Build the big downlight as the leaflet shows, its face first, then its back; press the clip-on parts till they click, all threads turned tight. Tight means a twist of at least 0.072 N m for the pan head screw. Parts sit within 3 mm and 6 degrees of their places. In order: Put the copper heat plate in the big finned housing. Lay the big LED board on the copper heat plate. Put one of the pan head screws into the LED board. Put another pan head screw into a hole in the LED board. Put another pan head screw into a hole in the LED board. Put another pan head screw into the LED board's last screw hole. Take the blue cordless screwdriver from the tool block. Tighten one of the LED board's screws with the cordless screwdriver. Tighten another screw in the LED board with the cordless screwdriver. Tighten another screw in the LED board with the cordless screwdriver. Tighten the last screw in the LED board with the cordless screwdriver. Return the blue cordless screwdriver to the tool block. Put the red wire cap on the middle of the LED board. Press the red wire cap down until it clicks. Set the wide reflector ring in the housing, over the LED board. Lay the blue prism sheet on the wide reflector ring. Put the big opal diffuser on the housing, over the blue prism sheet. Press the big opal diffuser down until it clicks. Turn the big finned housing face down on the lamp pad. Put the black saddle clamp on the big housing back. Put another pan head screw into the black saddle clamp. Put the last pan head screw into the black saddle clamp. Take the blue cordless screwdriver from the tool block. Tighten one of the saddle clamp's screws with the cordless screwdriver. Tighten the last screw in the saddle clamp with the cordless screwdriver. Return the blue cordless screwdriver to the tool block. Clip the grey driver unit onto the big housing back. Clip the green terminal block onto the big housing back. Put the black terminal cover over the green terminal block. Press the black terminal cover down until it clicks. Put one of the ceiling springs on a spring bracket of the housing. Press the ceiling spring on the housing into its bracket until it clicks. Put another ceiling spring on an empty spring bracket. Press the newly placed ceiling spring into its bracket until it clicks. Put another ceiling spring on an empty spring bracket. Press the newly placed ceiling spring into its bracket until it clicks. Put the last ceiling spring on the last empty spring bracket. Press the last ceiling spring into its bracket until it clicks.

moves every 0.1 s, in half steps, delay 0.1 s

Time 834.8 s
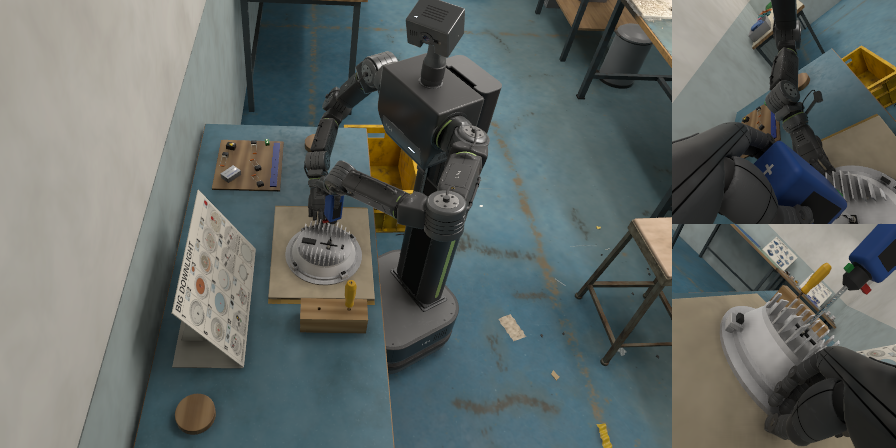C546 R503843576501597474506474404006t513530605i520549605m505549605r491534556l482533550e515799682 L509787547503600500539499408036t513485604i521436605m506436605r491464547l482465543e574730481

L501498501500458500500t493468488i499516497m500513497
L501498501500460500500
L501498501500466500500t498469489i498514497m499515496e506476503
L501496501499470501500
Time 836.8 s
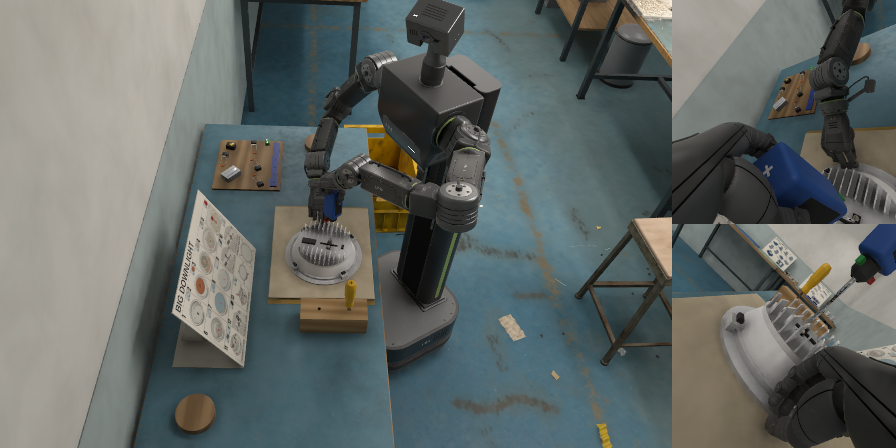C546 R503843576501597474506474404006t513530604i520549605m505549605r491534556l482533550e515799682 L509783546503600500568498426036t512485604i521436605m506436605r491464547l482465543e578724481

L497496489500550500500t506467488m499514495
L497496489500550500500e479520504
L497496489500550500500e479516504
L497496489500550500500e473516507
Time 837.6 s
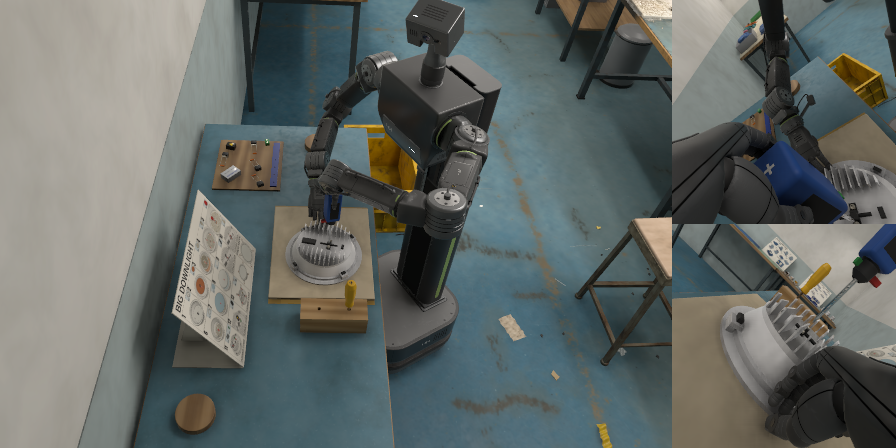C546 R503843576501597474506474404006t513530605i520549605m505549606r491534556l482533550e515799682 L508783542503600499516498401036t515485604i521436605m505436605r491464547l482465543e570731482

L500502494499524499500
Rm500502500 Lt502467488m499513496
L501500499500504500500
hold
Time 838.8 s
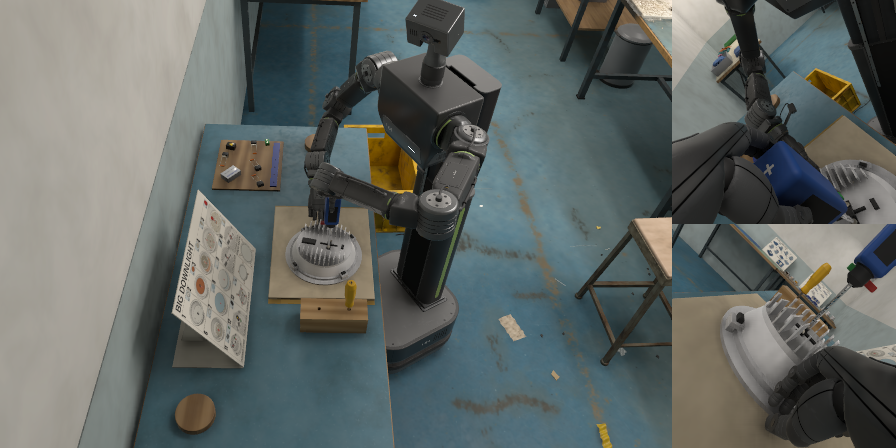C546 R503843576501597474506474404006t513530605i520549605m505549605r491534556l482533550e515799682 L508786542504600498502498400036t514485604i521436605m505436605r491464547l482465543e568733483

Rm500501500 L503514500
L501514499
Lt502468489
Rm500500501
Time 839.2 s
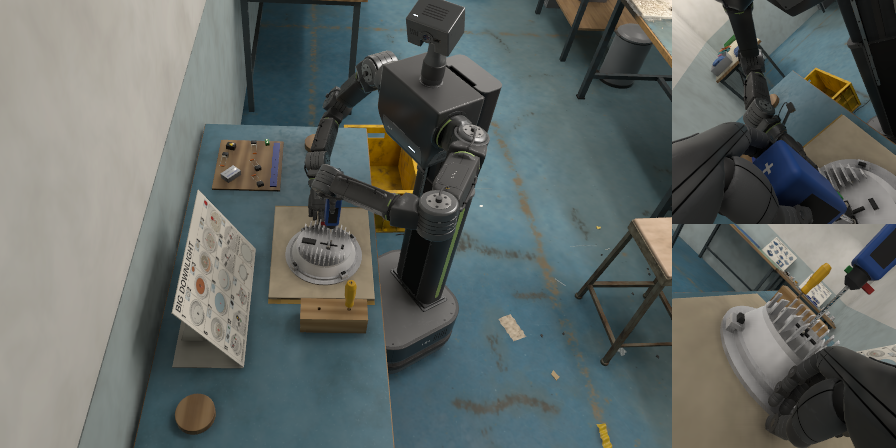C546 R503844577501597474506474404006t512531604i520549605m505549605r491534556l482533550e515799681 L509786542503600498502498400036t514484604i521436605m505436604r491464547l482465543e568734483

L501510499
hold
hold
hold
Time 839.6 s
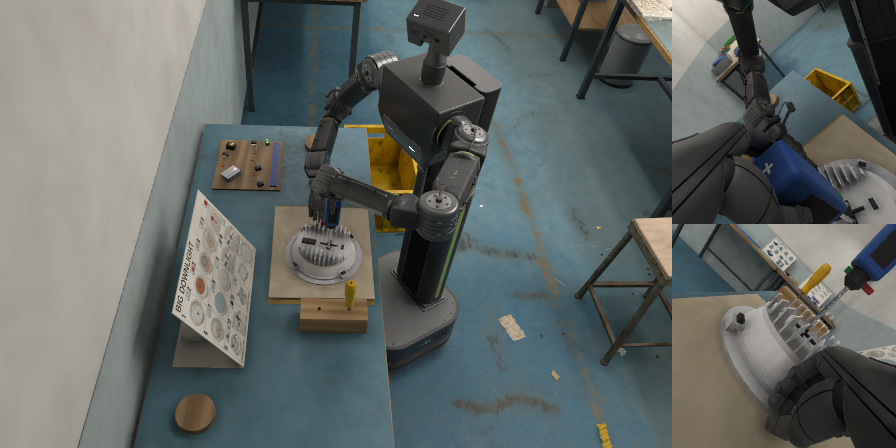C546 R503843576501597474506474404006t512530604i520549605m505549606r491534556l482533550e515799681 L509787542503600498502498400036t514485604i521436605m505436604r491464547l482465543e568734483

Rm501500500
hold
L500508500
Rm500501500 Lt501468489m500513497
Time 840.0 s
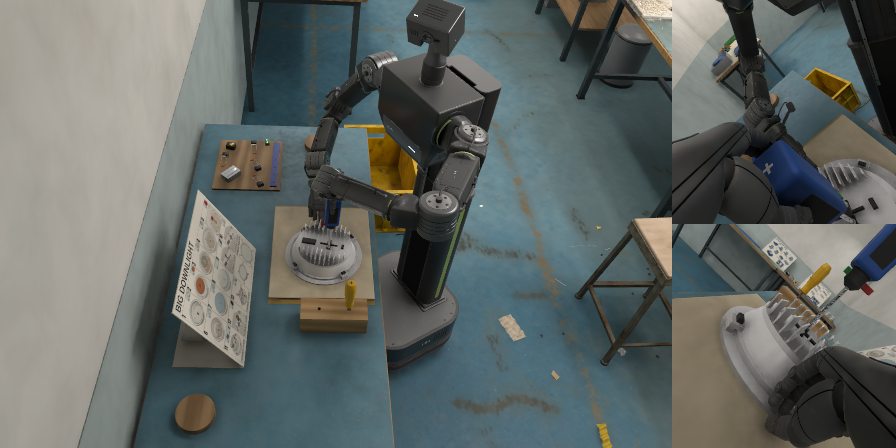C546 R503843576501597474506474404006t513530604i520549605m506548605r491534556l482533550e515799681 L508787542503600498502498400036t514485604i521436605m505436604r491464547l482465543e568734483

hold
hold
hold
Rm499500500
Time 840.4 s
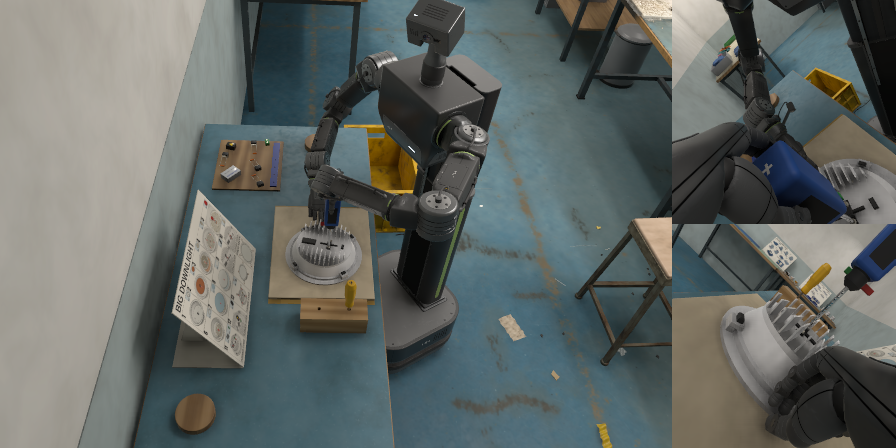C546 R503843576501597474506474404006t513530604i520549605m506549605r491534556l482533550e515799681 L508787542503600498502498400036t513484604i521436605m506436605r491464547l482465543e568734483

L501508499
L501508499
L503510500
hold
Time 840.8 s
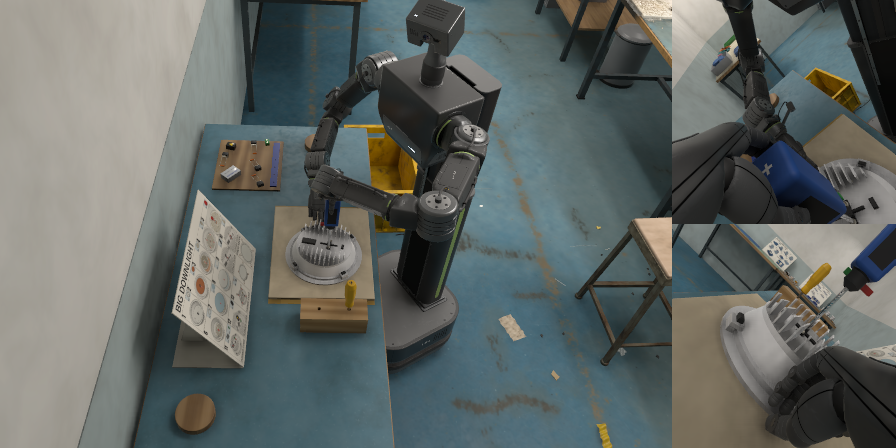C546 R503843576501597474506474404006t512530604i520549605m505549605r491534556l482533550e515799681 L508787542503600498502498400036t512484604i521436605m506436605r491464547l482465543e568734483

Rt500495501
hold
hold
hold
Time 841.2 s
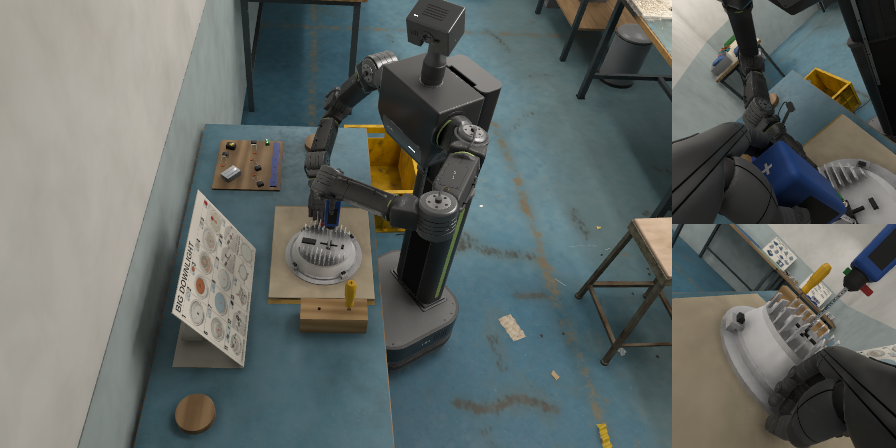C546 R503844576501597474506474404006t513530604i520549605m505549605r491534556l482533550e515799681 L508787542503600498502498400036t512484604i521436605m506436605r491464547l482465543e568734483

Rm501500500 L501510499
hold
Lt504468489i498517496m499514496
hold
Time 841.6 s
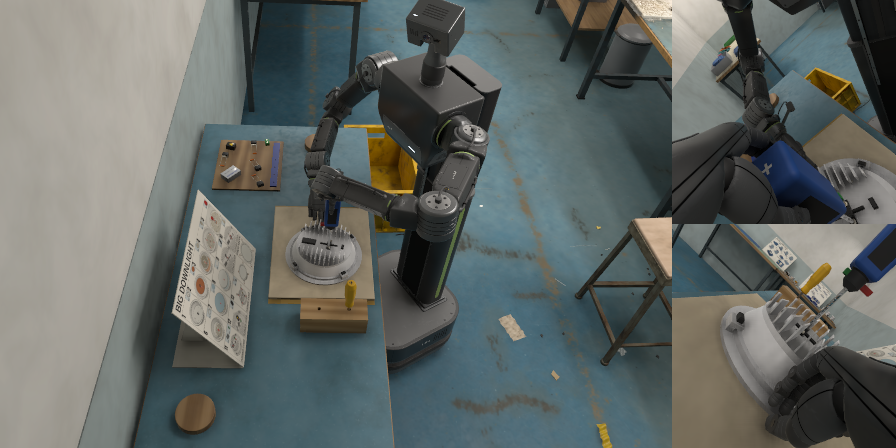C546 R503844576501597474506474404006t513530604i520549605m506549605r491534556l482533550e515799681 L508787542503600498502498400036t512484604i521436605m506436605r491464547l482465543e568734483

hold
hold
hold
L501510499
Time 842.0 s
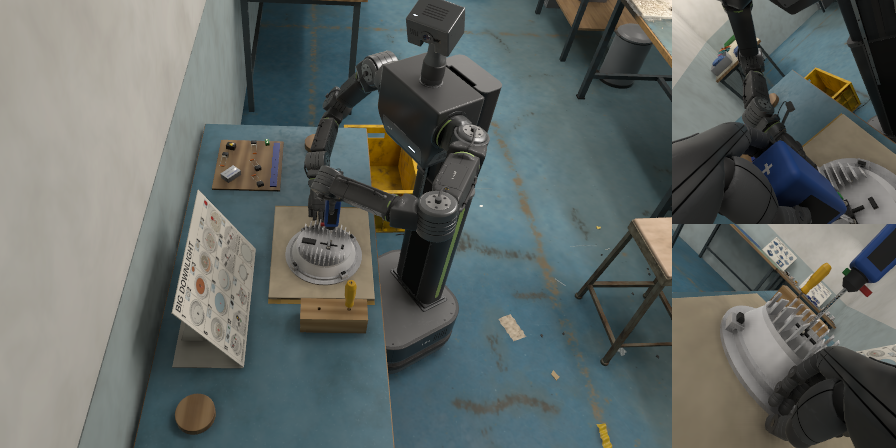C546 R503844576501597474506474404006t513530604i520549605m506549605r491534556l482533550e515799681 L508787542503600498502498400036t513484604i521436605m505436605r491464547l482465543e568734483

Rm499500500
hold
hold
hold
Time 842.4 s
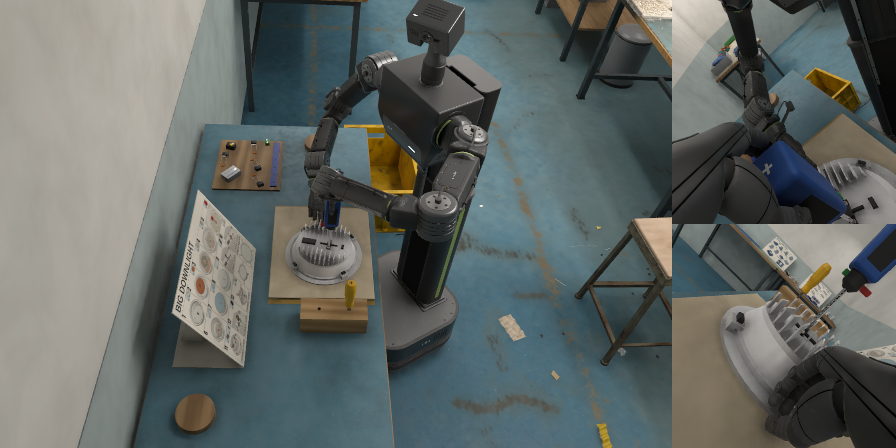C546 R503844576501597474506474404006t513530604i520549605m505549605r491534556l482533550e515799681 L508788541503600498503498400036t515485604i520436605m505436605r491464547l482465543e568734483

L503510500
Lt494467488i500518496m500509498
Lt487467489m501505500
Lt485467489i501518496
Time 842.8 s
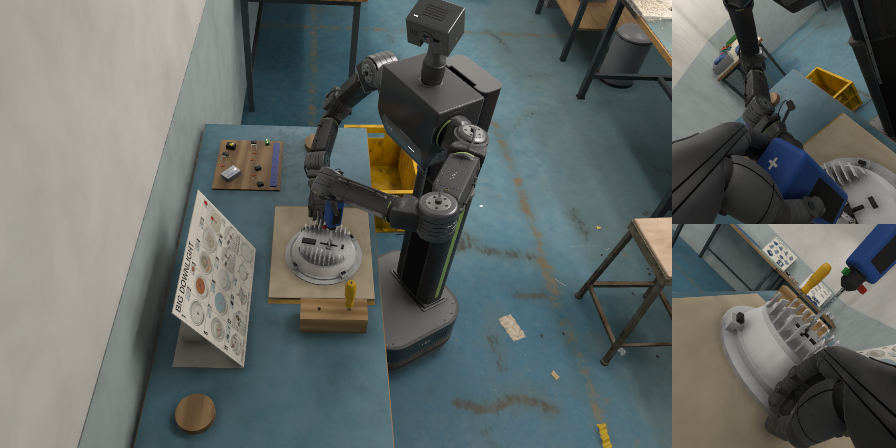C546 R503844576501597474506474404006t513530604i520549605m505549605r491534556l482533550e515799681 L508788541503600498504498400034t526485604i518436605m504441604r491464547l482465543e568734483

Lt484467488m501505499
L503510500499504499500t483467488
Lt482466488
Lt481466488
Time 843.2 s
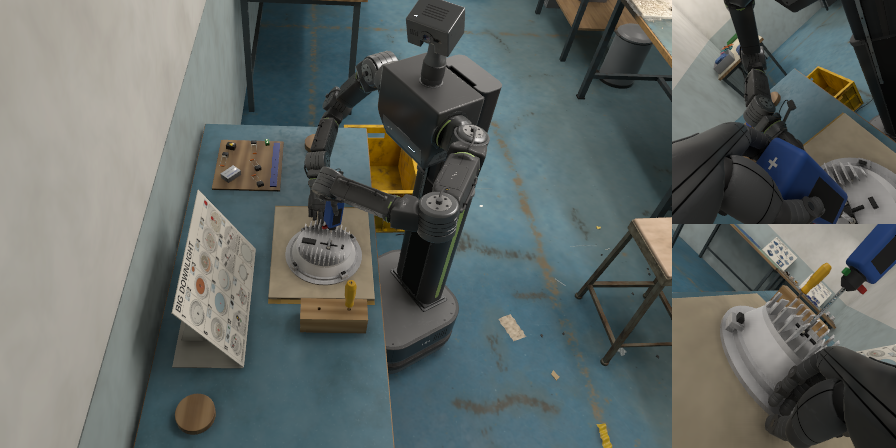C546 R503844576501597474506474404006t513530604i520549605m505548605r491534556l482533550e515799681 L508788541503600499505498400034t526485604i518435605m504441604r491464547l482465543e569734483

L503508503
L501504501
L501500501499498499500
L501500501499484499500
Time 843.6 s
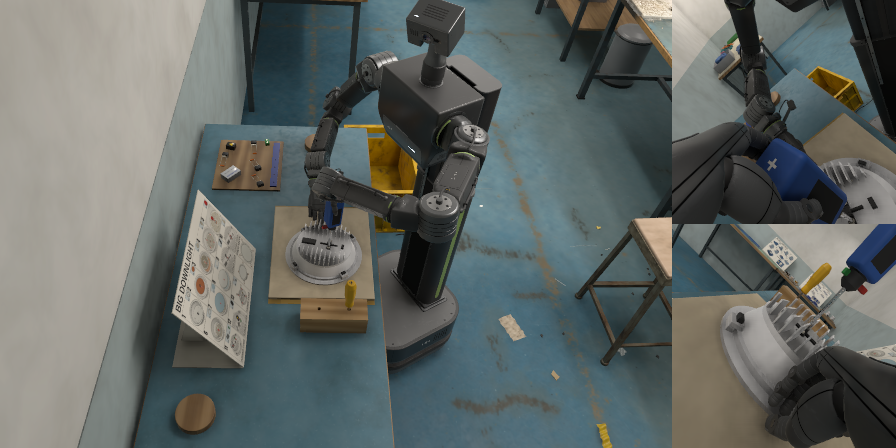C546 R503844576501597474506474404006t513530604i520549605m505548605r491534556l482533550e515799681 L508788541504600498505498400035t523485604i519435605m504440604r491464547l482465543e569734483

L503500503500472500500t483466487i501518496m501506499
L501500504499464501500
L501500504499460501500t485466487m501508498
Rt500496501m501500500 L500500503500460500500e524482493
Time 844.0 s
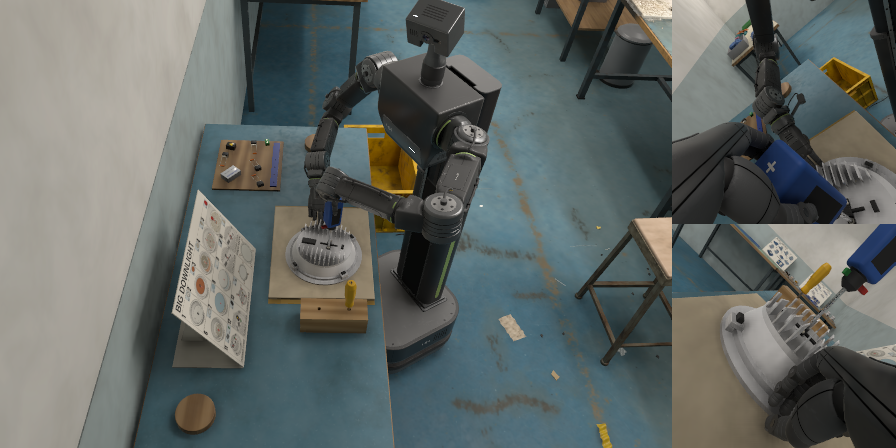C546 R503843576501597474506474404006t513530604i520549605m505548605r491534556l482533550e515799682 L508787541504600499523498403036t517485604i520435605m505438605r491464547l482465543e573733481

L500500503500458500500t489467487i500517496m501511497
L500500503500460500500
L500500503500458500500t493468488i499516497
Rt500496501 L501500501500458500500
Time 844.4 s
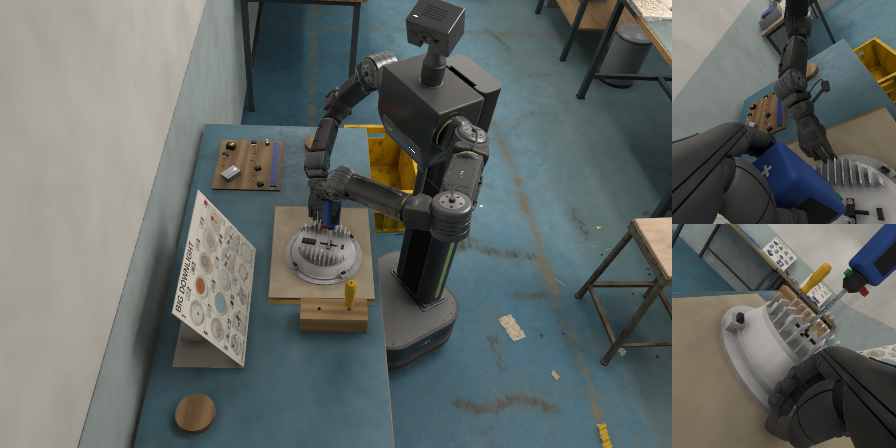C546 R503844576501597474506474404006t513530604i520549605m506548605r491534556l482533550e515799682 L508787541504600500547498412036t508484604i522436605m507435605r491464547l482465543e577730480

L501498501500460500500t498469489i498514497m499514496
L500498500499466501500
L500496500499470501500t503469489
L500494500499472501500
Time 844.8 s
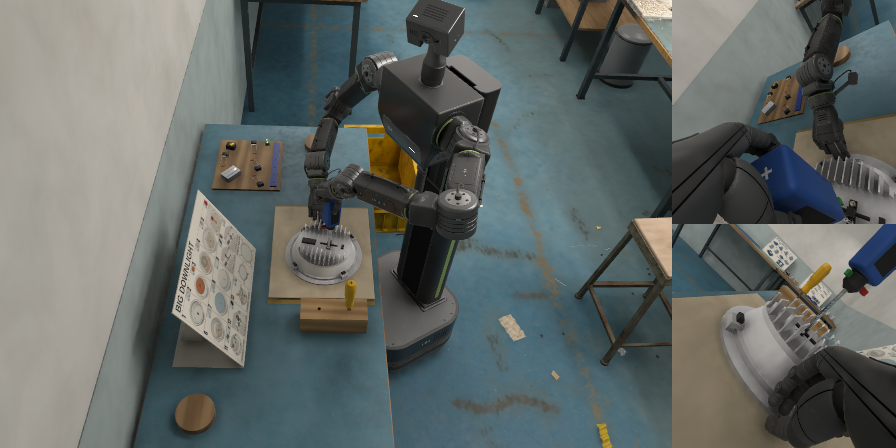C546 R503844576501597474506474404006t513530604i520549605m506548605r491534556l482533550e515799682 L508787542505600501566498425035t504484603i523438605m508435605r491464547l482465543e579727480

Rm499500500 L500492500499474501500t505468490m497515496
Rt500497501 L500492500499480501500t506468490e503482503
L500492500499486501500
Lt507468489i497513497
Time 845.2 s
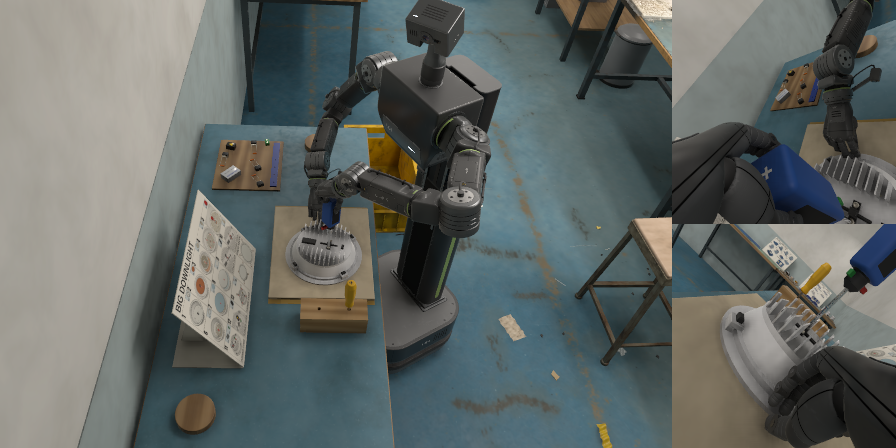C546 R503844576501597474506474404006t513530604i520549605m505548605r491534556l482533550e515799682 L508787542504600501576498435035t505484604i523438605m507435605r491464547l482465543e580725480

Rt499497502 L501496501499498501500
Lt510468489
hold
Lt510468489i497515496
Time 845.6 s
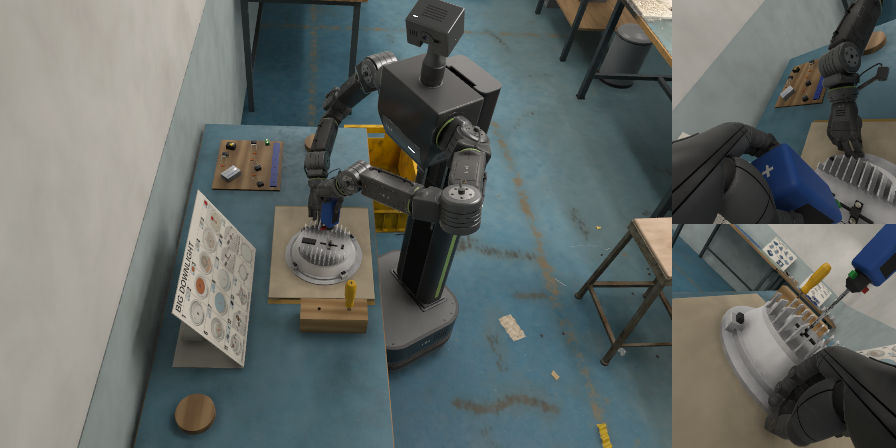C546 R503843576501597474506474404005t513531605i520549605m505548605r491534556l482533550e515799682 L508786542504600501577498437036t507484604i522437605m506435605r491464547l482465543e580725480

R500506500t499495501
R500500500t500496500 L501494501
R501490501 L501488501
R501480501t499494500 L501478501
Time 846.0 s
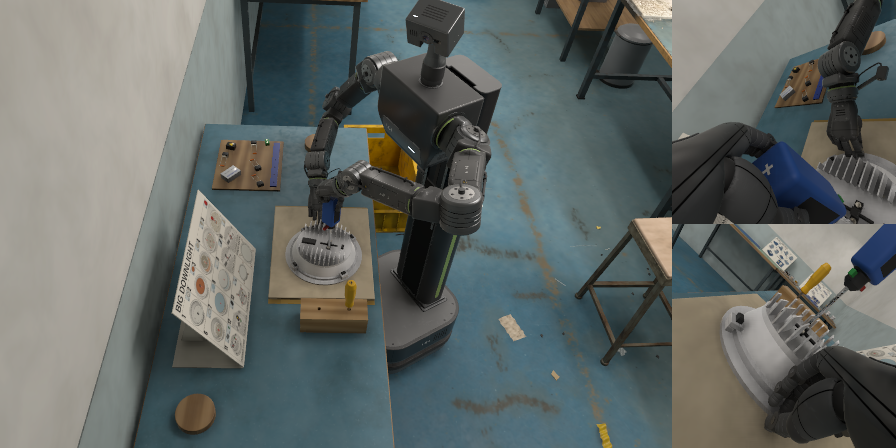C546 R503843576502597475506475403006t513530605i520549605m505548605r491534556l482533550e515799682 L508786542504600501577498437036t512485604i521436605m506436605r491464547l482465543e580724480

R503468503t499498500 L501470499500498500500
R503460503t500502499 L501458479500488500500
R501456504t500504499 L499448453501476499500t506467489i498517496
R484446518501506499500 L493450419500464500500
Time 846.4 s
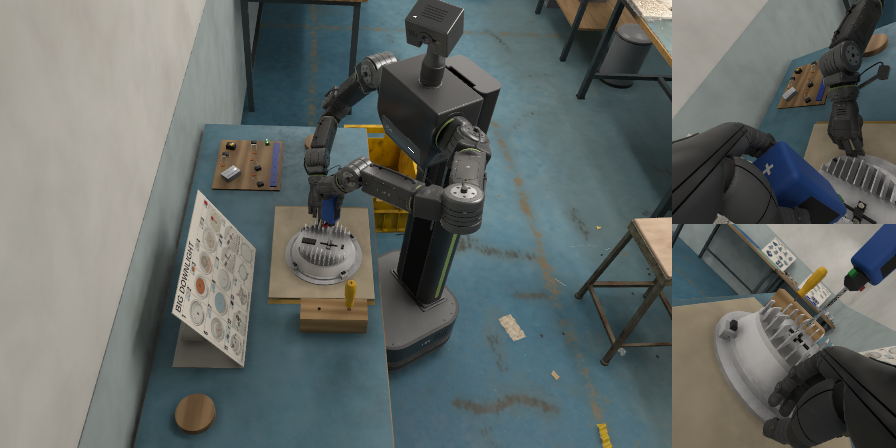C546 R503838577501597474506474404008t512528605i520549605m505548605r491534556l482533550e514798683 L508781540504600501580498439036t512485604i521436605m506436605r491464547l482465543e584722480

R465436535506514500500e489474528 L491460395501458499500
R446426554508522500500 L488474381500454500500
R436418564508526500500 L488484376500454500500e551504494
R432412568510528499500 L488492373500454500500e541508496
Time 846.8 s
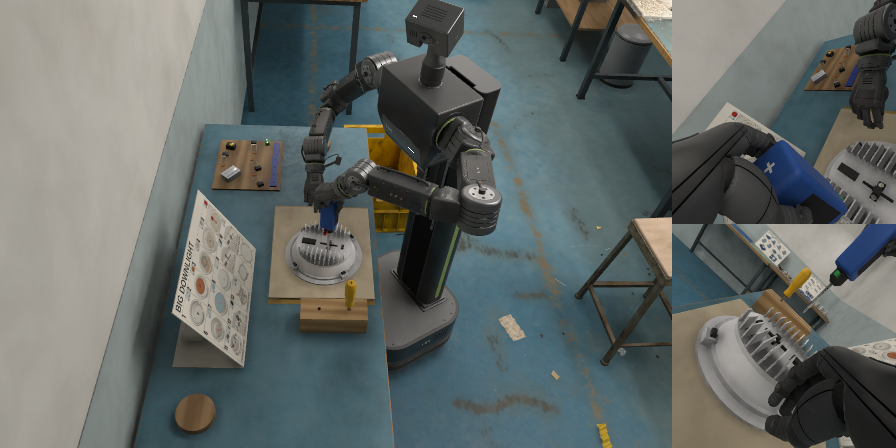C546 R496827583500597477498477403006t512530604i520549605m505548605r491534556l482533550e511792689 L506775522504600503592498460036t514484604i521436605m506436605r491464547l482465543e593723479

R431410572510528499500 L488498373500452500500e534506497
R431410572513528499500 L490508371500452500500e525510497
R428410572513528499500 L488516373500452500500e517512497
R428410572511528497500 L491526384500456500500e508514497
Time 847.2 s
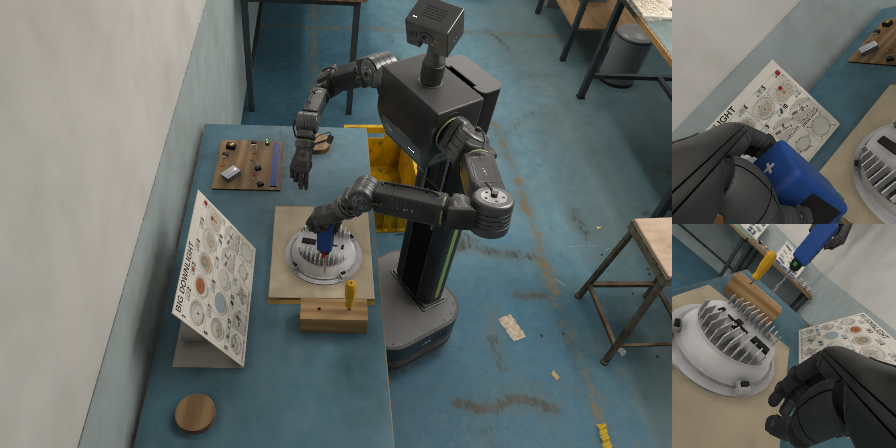C546 R484812595497599484482484403006t512530604i520549605m505548605r491534556l482533550e506779697 L503775501503600505599498486036t514484604i521436605m506436605r491464547l482465543e598724478

R428410572511528497500 L493532397499460501500e501510499
R428410572511528497500 L496536425499468501500
R428410572511528497500e489410531 L499534453499476501500
R429410574510528496500e497432523 L500524477
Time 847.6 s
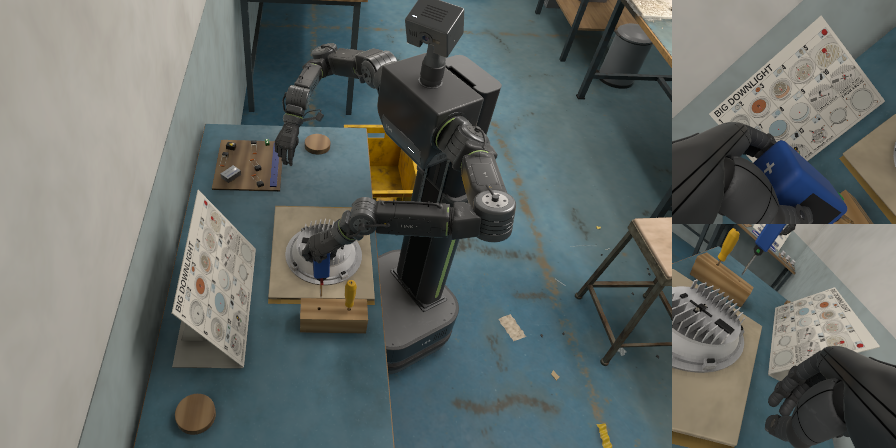C546 R472797607497600491466490407006t512530604i520549605m505548605r491534556l482533550e503762705 L502781484501600506600498508036t514484604i521436605m506436605r491464547l482465543e599726478

R431410572510528496500e500456514
R435414568510528496500
R441422562510524496500
R452438551507520496500
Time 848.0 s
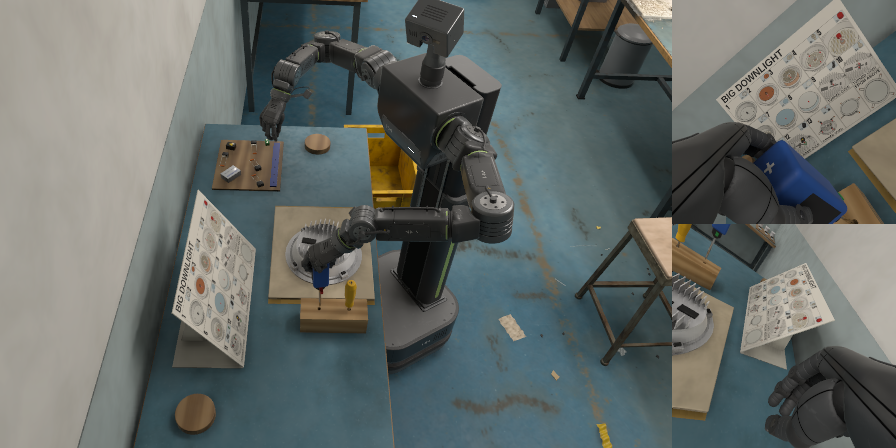C546 R460783619499600497451496413006t512530604i520549605m505548605r491534556l482533550e503756706 L502783482501600506599498512036t514484604i521436605m506436605r491464547l482465543e598727478

R465454538506514497500
R480472523
L503496503
hold
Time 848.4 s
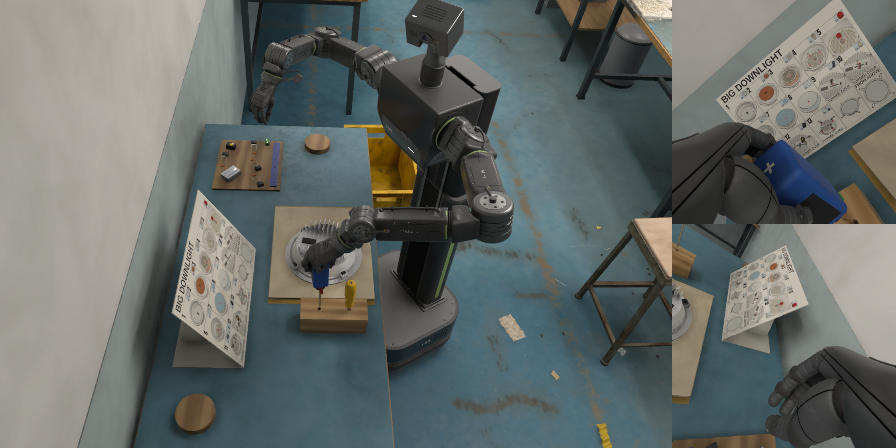C546 R454776624500600499445500417006t512530604i520549605m505548605r491534556l482533550e502753707 L502783482501600505599498512036t514484604i521436605m506436605r491464547l482465543e598727478

hold
hold
L501498501
L501500501
L503502503
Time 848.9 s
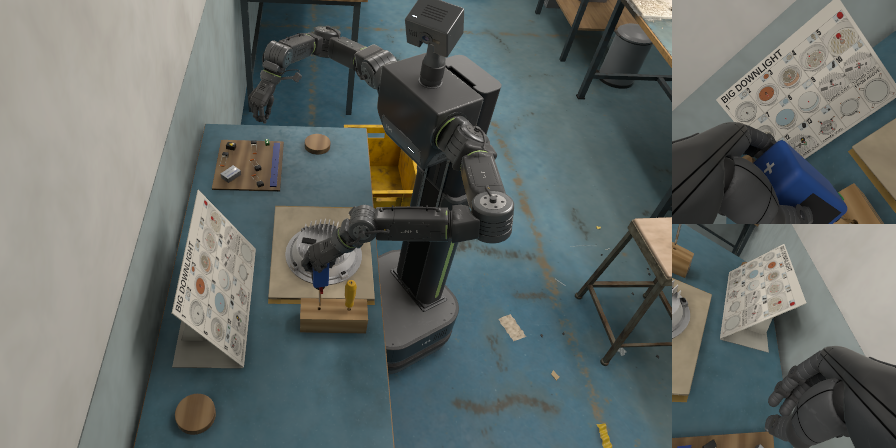C546 R454775625500600500444500417006t512530604i520549605m505548605r491534556l482533550e502753707 L502784483501600505599498512036t514484604i521436605m506436605r491464547l482465543e598727478

L503502503
L503504503
L503506503
L503508503
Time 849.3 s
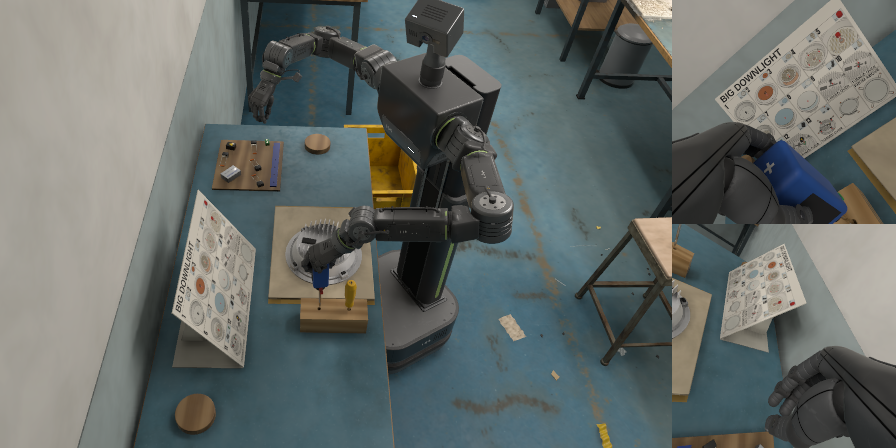C546 R454775625500600500444500417006t512530604i520549605m505548605r491534556l482533550e502753707 L502785483501600505599498512036t514484604i521436605m506436605r491464547l482465543e598727478

L501508501
L501508501
L501508501
L503508503
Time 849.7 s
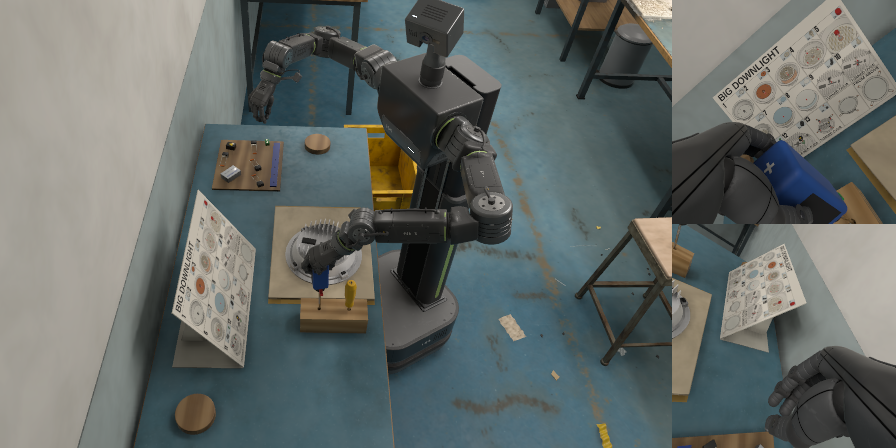C546 R454775625500600500444500417006t512530604i520549605m505548605r491534556l482533550e502753707 L502787483501600505599498512036t514484604i521436605m506436605r491464547l482465543e598728477

L504508501
L503506500
Lt502468489m499514495
L501500501
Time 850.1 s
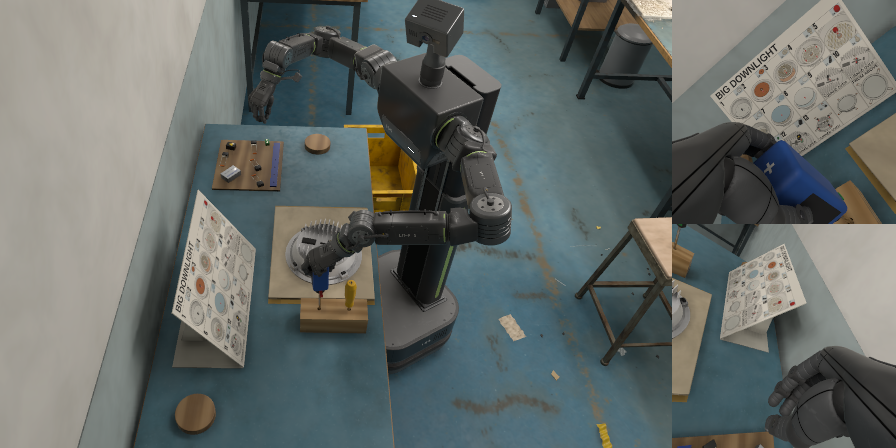C546 R454775625500600500444500417006t512530604i520549605m505548605r491534556l482533550e502753707 L502788483501600505599498512036t514484604i521436605m506436605r491464547l482465543e598728477

hold
hold
hold
R496512504500502500500t500495500i500506500m501506500 L503516503
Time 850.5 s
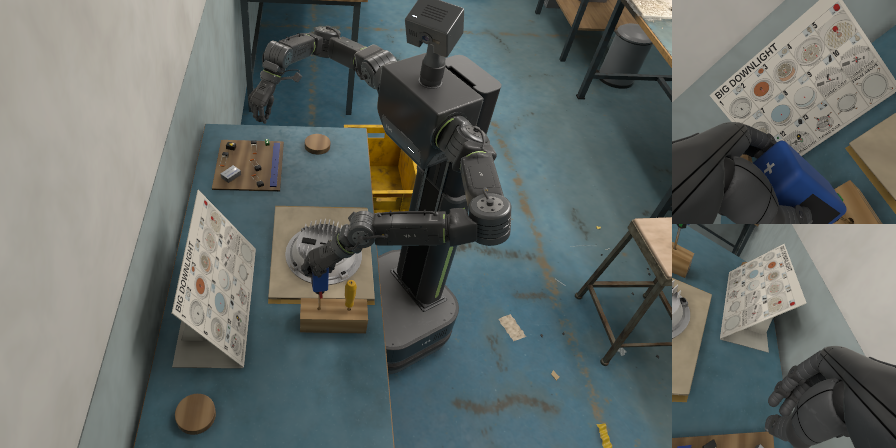C546 R454775625500600500444500417006t512530604i520549605m505548605r491534556l482533550e502753707 L502789483501600505599498512036t514484604i521436605m506436605r491464547l482465543e598728477

R486530506t500489500i500511500m501511500 L503536503
R472552509500504500500t500484500i500516500m500516500 L504554501
R460570511500504500500t500482500i500518500m500518500 L504568499
R452582509500506500500t500481500i500518500m500518500 L506574494
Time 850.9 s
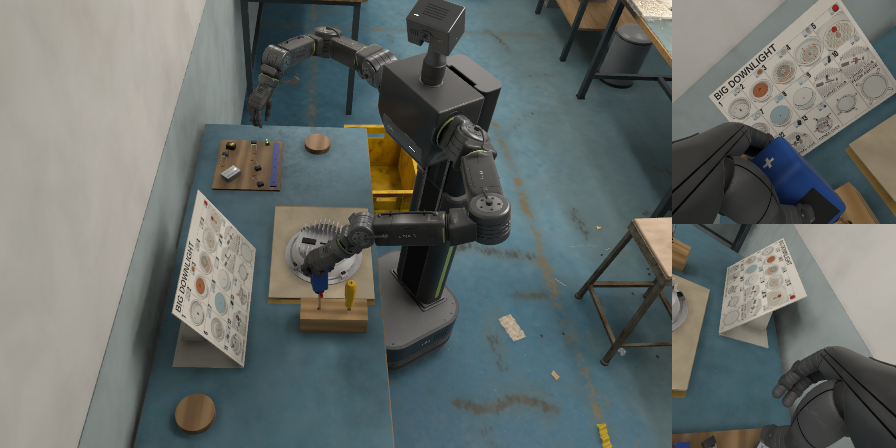C546 R451783627501600499443500418036t512515605i520564605m505564605r491534556l482533550e502754706 L502794484501600505599499512036t516484604i521435605m505436604r491464547l482465543e596730477

R448588504501506501500t500481500i500518500m500518500 L497552492
R451590510t500485500i500514500m500514500 L503526500t503468489i498518496m499515495
R453590518500506503500 L506514506t502475493i498513498m499512497
R452590520 Lt501491498i499504499m500504499
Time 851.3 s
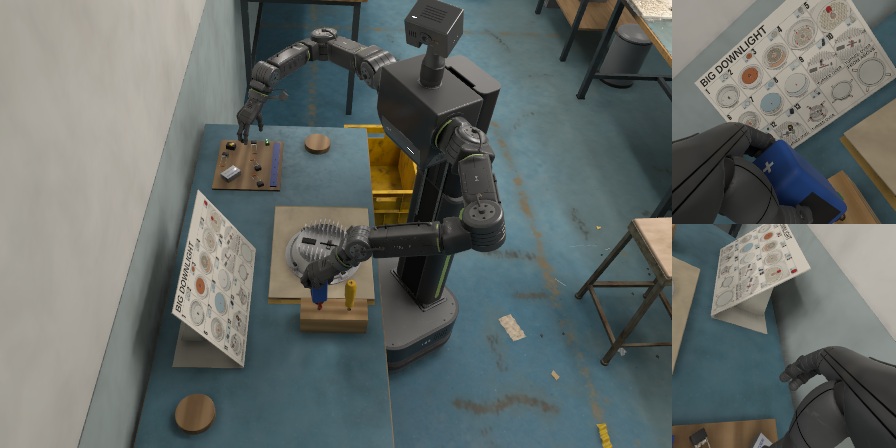C546 R441798628501600500441500420075t512495605i520583605m505583605r491534556l482533550e501755705 L502801483501600505599498512036t515484604i520435605m505436605r491464547l482465543e595733477

R449592517500506503500 Lt500501500i500499500m500499500
R448594513501506501500 Lt500501500i501499500m501499500
R449594511501506501500 Lt500501500i501498500m500498500
R449592511501506501500 L503494500t501501500i501498500m500498500
